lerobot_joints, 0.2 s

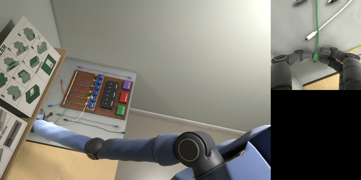R joints 39 26 44 39 63 -77 134, 659 -899 2, 0 0 -100, -42 91 0, 20, tips 0 -22 158, 15 20 160, -15 21 160. Torso joints 933. Base. Camera 505 -137 1557, -32 -45 -83, -90 42 12
{"j1.pos": 39.4, "j2.pos": 25.9, "j3.pos": 44.5, "j4.pos": 39.3, "j5.pos": 63.3, "j6.pos": -76.6, "j7.pos": 133.7, "grip.pos": 13, "thumb_x.pos": 0.0, "thumb_y.pos": -22.1, "thumb_z.pos": 158.3, "index_x.pos": 15.2, "index_y.pos": 20.3, "index_z.pos": 159.8, "middle_x.pos": -15.2, "middle_y.pos": 20.6, "middle_z.pos": 159.8, "t1.pos": 933.4, "forward.pos": 0.0, "left.pos": 0.0, "turn_left.pos": 0.0}

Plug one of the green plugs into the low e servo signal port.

{"j1.pos": 39.4, "j2.pos": 25.9, "j3.pos": 44.6, "j4.pos": 39.2, "j5.pos": 63.2, "j6.pos": -76.5, "j7.pos": 133.8, "grip.pos": 12, "thumb_x.pos": 0.0, "thumb_y.pos": -21.8, "thumb_z.pos": 159.0, "index_x.pos": 15.2, "index_y.pos": 19.8, "index_z.pos": 159.9, "middle_x.pos": -15.2, "middle_y.pos": 19.6, "middle_z.pos": 159.9, "t1.pos": 933.3, "forward.pos": -0.1, "left.pos": 0.0, "turn_left.pos": 0.0}
